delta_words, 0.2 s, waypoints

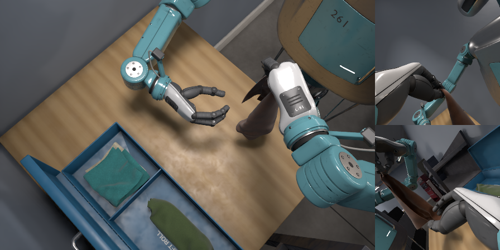R 88 713 277, 97 14 18, 18 0 -98, 24, tips 15 27 124, 21 66 125, 4 66 125. L 166 520 260, -1 76 64, 45 58 -68, 0, tips 12 -41 125, 22 -49 125, 4 -51 126. Base. Camera 1773, 1 96 29, 100 -1 0

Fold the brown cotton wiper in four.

R right 1 up 1 ccw 1t500500500i500500500m500500500 L right 1 up 1 away 1 cw 1t505481493i498513495m501507496 B500500500
